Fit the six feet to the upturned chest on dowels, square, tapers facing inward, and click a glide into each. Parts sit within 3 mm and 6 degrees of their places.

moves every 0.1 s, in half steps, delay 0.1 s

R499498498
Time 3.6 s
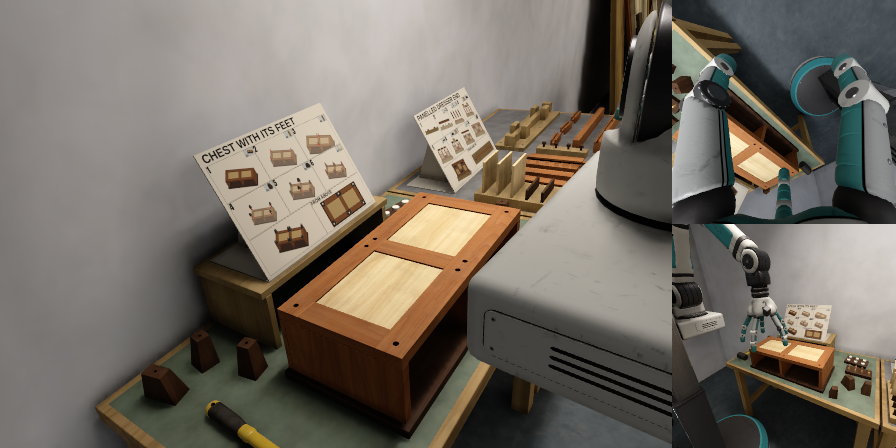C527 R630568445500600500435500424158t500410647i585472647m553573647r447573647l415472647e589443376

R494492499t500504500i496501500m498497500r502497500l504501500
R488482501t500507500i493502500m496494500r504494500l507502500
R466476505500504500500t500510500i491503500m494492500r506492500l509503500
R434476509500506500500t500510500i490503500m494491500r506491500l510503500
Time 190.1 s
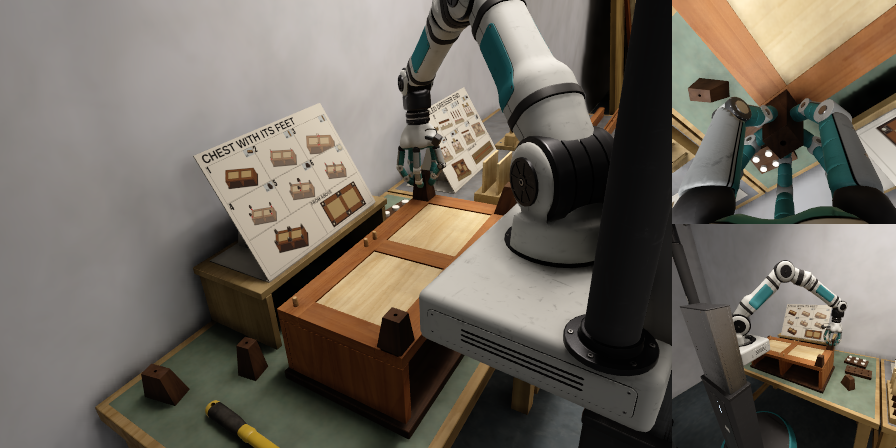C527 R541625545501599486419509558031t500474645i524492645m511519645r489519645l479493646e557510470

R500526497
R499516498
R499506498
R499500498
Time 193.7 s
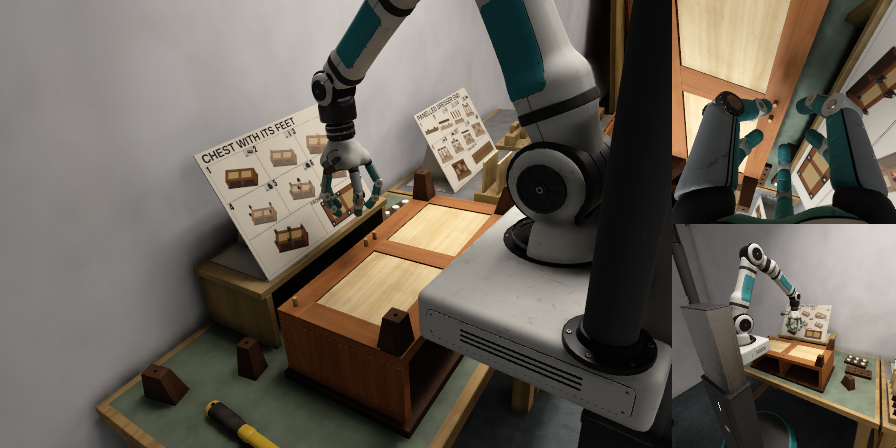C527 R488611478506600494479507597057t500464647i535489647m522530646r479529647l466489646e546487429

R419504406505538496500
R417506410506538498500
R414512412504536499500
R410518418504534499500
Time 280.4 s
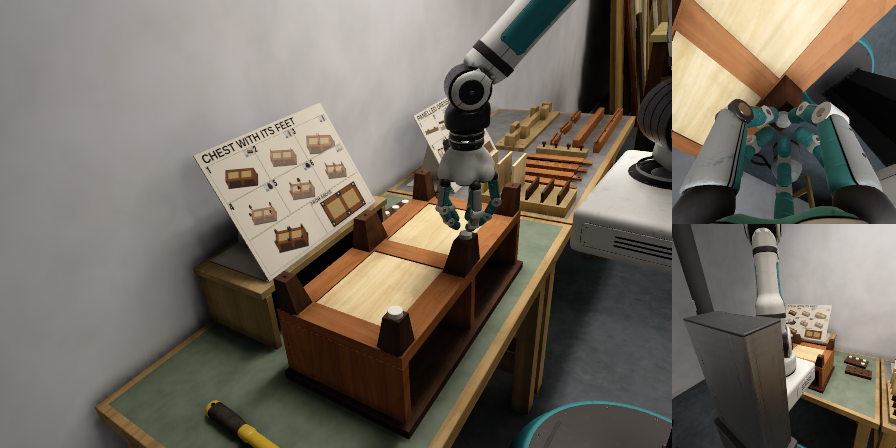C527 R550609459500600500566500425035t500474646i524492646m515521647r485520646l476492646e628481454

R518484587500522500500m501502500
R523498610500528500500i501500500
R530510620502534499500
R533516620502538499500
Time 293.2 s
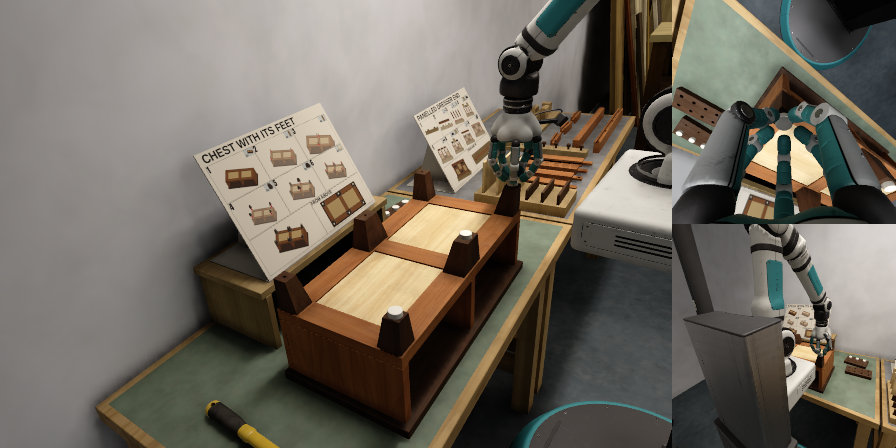C527 R589613511500600500420500440028t500477647i522493647m513518647r487517647l479493647e638480456

Rt500502500i497501499m498498499r502497499l503501499
Rt500505500i494502499m496495499r504495499l506502499
R501498502t500505500
Rt500505500i495502500m497496500r503496500l505502500
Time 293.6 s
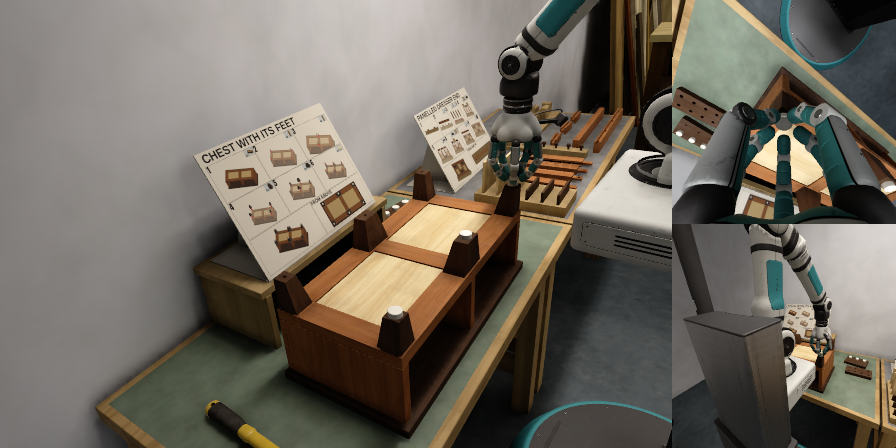C527 R589613511500600500420500440020t500481647i518494646m510515646r490514646l483495647e638480456

Rt500505500i496502500m497496500r503497500l504502500
R502500499t500505500i496502500l503501500
R502502499t500506497i492503496m495493496r505493496l509503496
R503506500t500501500i499500500m499499500r501499500l501500500
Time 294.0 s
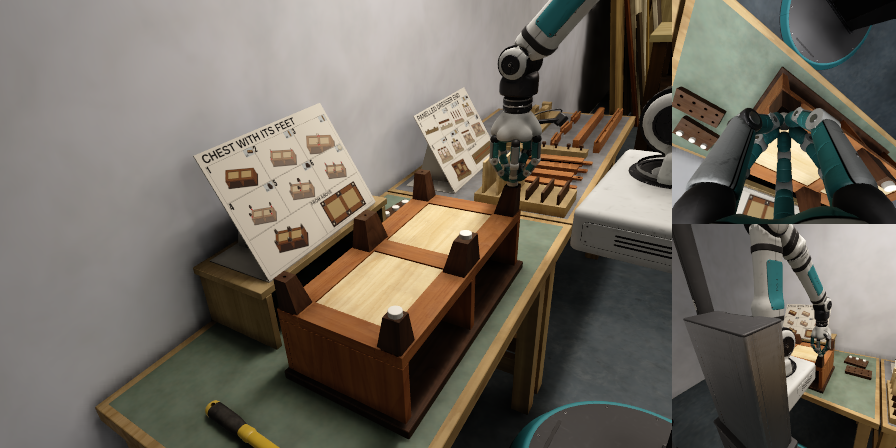C527 R589613511500600500420500440008t500488646i512496645m507510646r493510646l489497646e638480456

R501510502i499500500
R501514502t500499501i501500501r499501501
R503524500
R503530500
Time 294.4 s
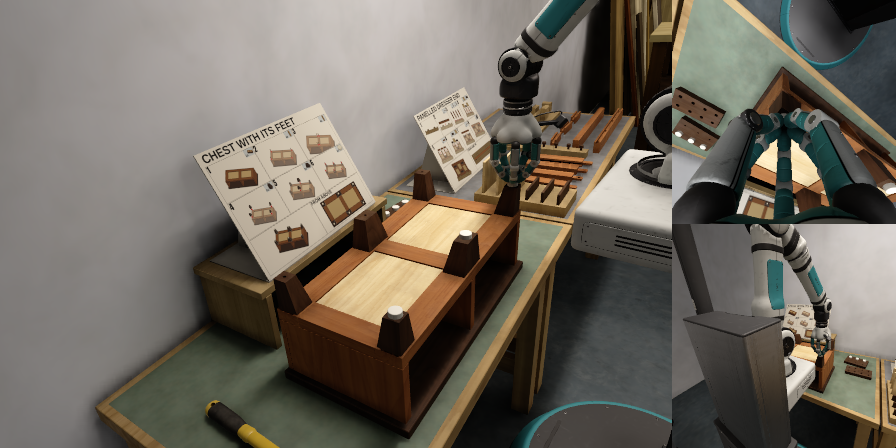C527 R589614511499600500420500440008t500487647i513496646m508509645r494509645l490496645e637480457

R503534500r498502502l497500502
R503536500i499501500m500503502
R503538500m500504503r497503503l496501503
hold
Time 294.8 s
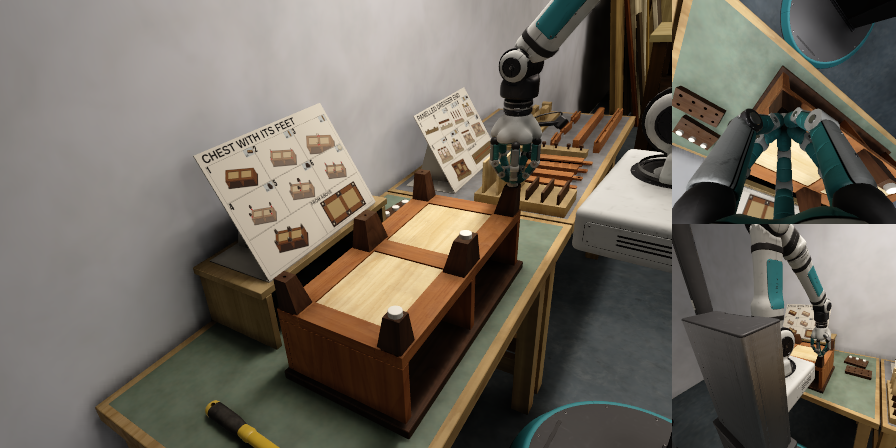C527 R589614511499600501420500440008t500487647i513495646m508508645r494509645l490495645e637480457

Rt500503499i497502499m499501501r500500501l499502501
Rt500506497i492503496m496497498r503496498l504503498
Rt500508496i490504494m494495496r504494496l506504496
R503536500t500507497i490504495m495496497
R503524500t500506497i490503495m495496497l506503497
R502512499i489503494m495495496r504494496l507502496
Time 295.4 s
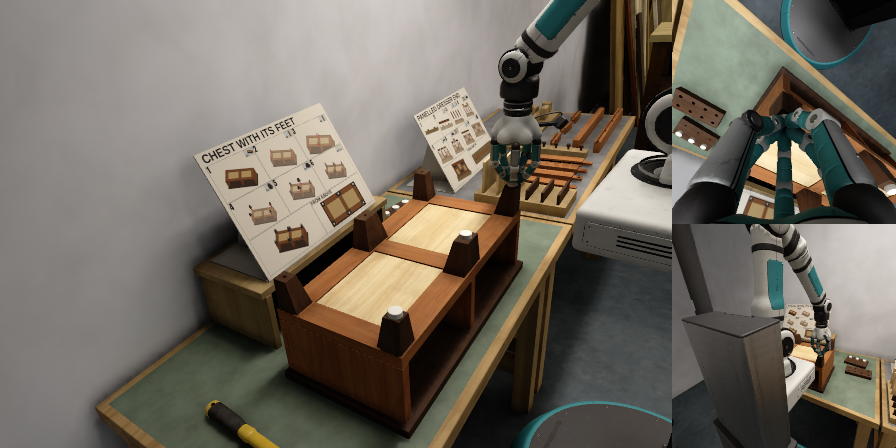C527 R589614511500600500420500440004t500490645i513496646m507507644r495508644l490497644e637480457

R502502499t500500498i494501496m498499498r501498498l502500498
R502492499t500490500i505498499m505508501r494507501l491497501
R501482502t500484501i513496501m509514503r490514503l484495503
R500472503500502500500t500485502i514496502m509514503r490513503
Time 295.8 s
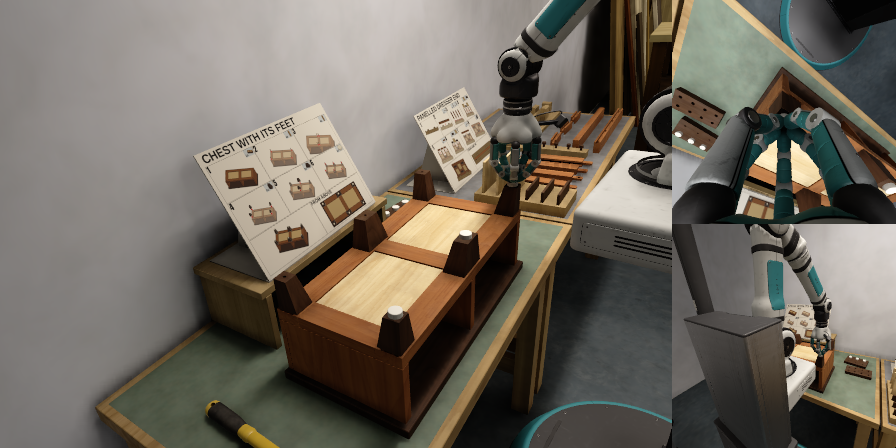C527 R589613511500600500420500440018t500482645i516495644m510513644r491513644l484495644e639480456

R494460512500508500500
R484452525500514500500
R468462544500520500500l498499500
R456478561500522500500
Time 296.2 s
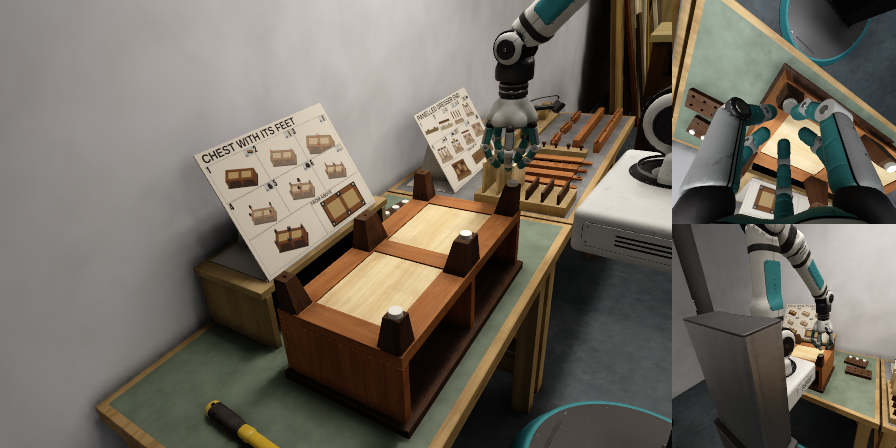C527 R585604516500600500414500448039t500472647i526492647m516522646r484522647l475492647e639480455

R455498564500518500500l499500500
R464512555500512500500
R478518534500508500500
R491518514
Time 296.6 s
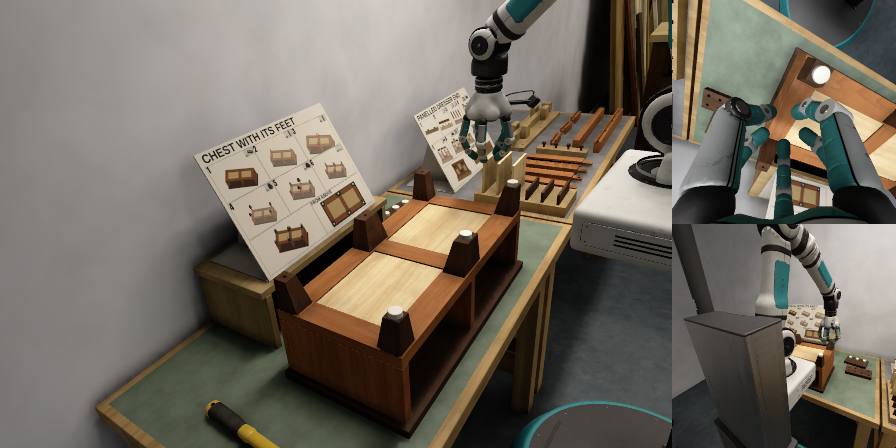C527 R577605528501600500409501458039t500472647i526492647m516523646r484522647l474492647e630482466

R498512504501500502500
hold
hold
hold
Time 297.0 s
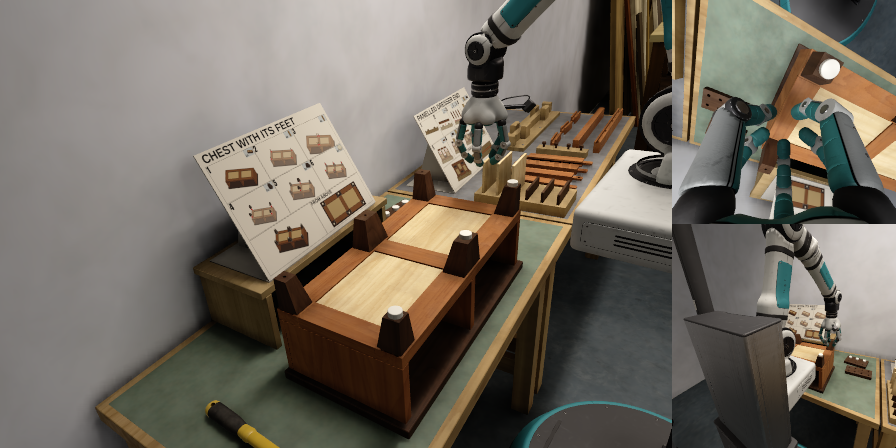C527 R576607528500600500409500458039t500472647i526492647m516523646r484522647l474492647e629482467

B501500500
B508500500
B519499500
B531498500
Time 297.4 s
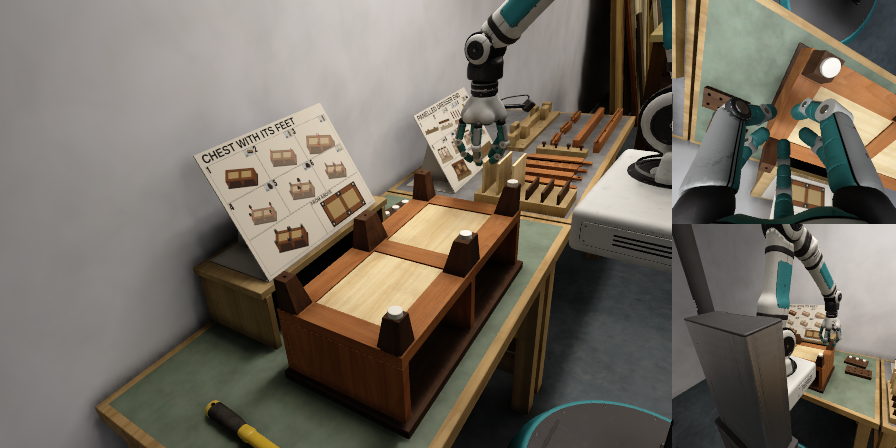C527 R574606530500600500409500458039t500472647i526492647m516523646r484522647l474492647e626482470

B537497500
B535497500
B526498500
B513499500
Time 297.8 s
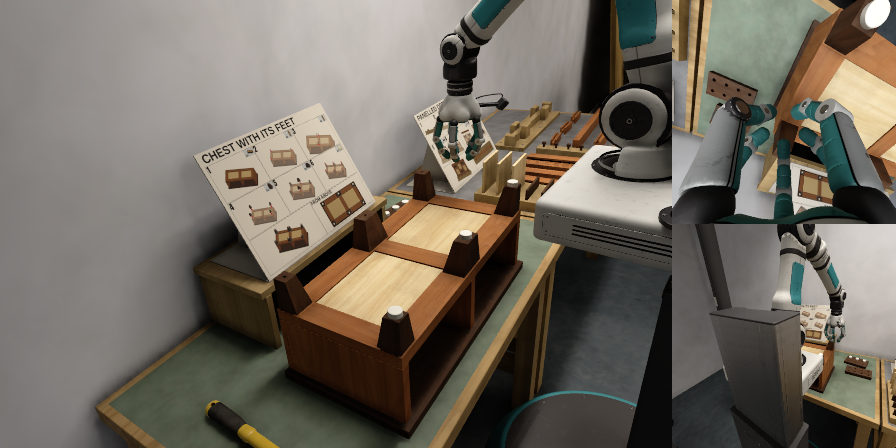C527 R562607542501600500409500458039t500472647i526492647m516523646r484522647l474492647e616482480

hold
hold
R503498500
hold
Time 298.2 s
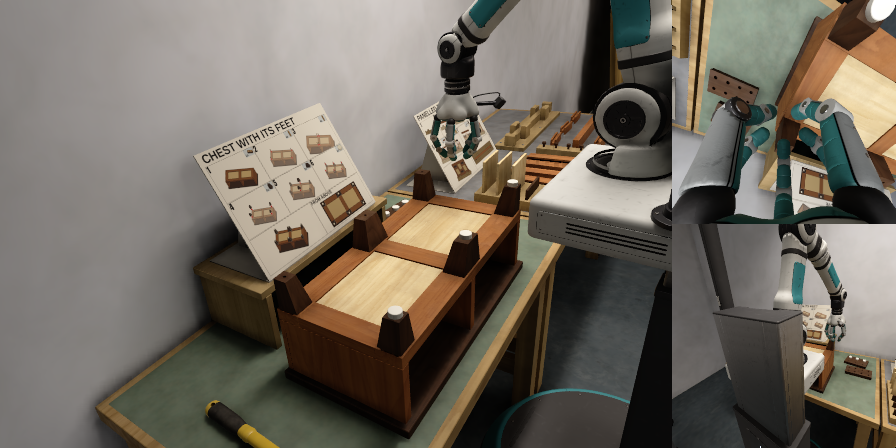C527 R563607541500600500409500458039t500472647i526492647m516523646r484522647l474492647e616482480

hold
hold
hold
R498488504
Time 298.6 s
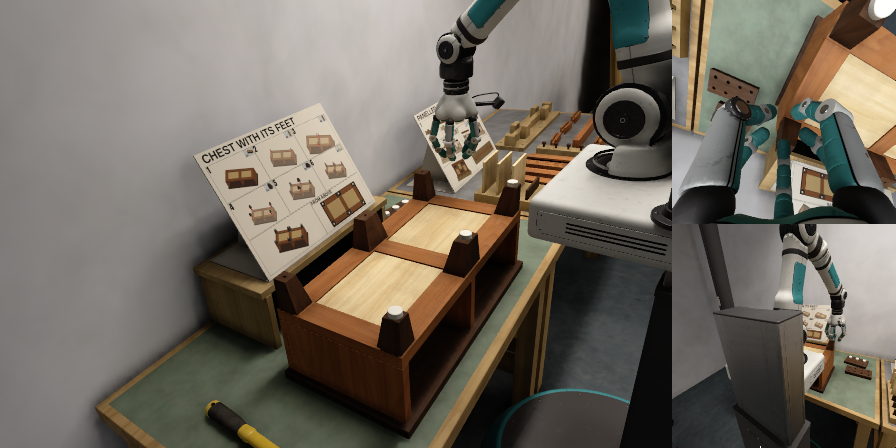C527 R563607542500600500409500458039t500472647i526492647m516523646r484522647l474492647e615482480

R489482516500502500500
R472490536500504500500
R455508559500506500500
R439528579500510500500
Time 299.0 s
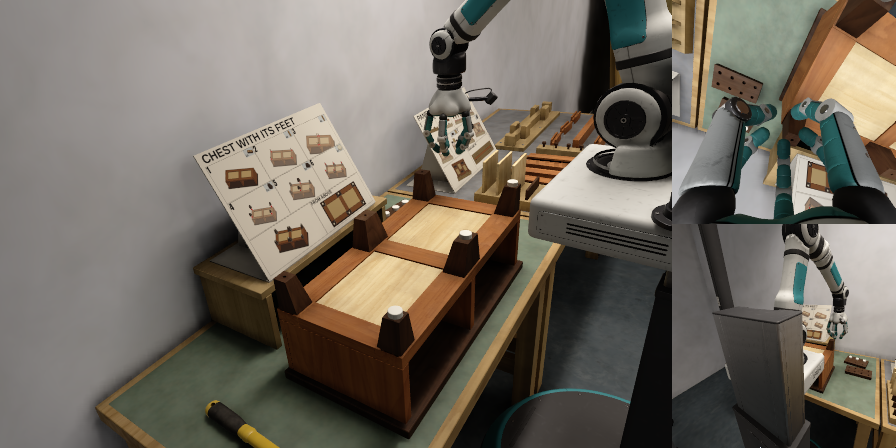C527 R556605549500600500408500460039t500472647i526492647m516523646r484522647l474492647e610484486

R429542589500512500500
R429552591501514502500
R430556590501516502500
R432560586501516502500
